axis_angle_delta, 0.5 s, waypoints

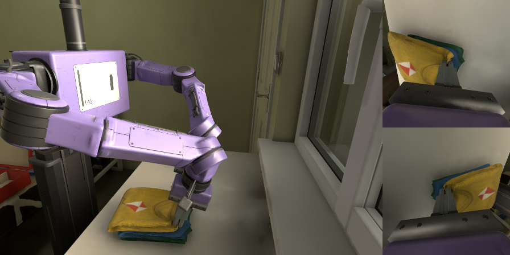R 515 -192 828, -33 -1 -95, -90 -29 32, 3. L 477 -89 828, -27 -18 -94, 90 29 -32, 3. Base. Camera 725 -648 1258, -34 88 -33, 93 36 1

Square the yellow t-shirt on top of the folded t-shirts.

right position: 1.1 0.5 0.1; rotation: -0.30 0.95 0.00 3.7; gripper: 0.3
left position: 1.2 0.6 0.0; rotation: -0.29 0.96 0.02 3.7; gripper: 0.3
base: 0.0 0.0 0.0
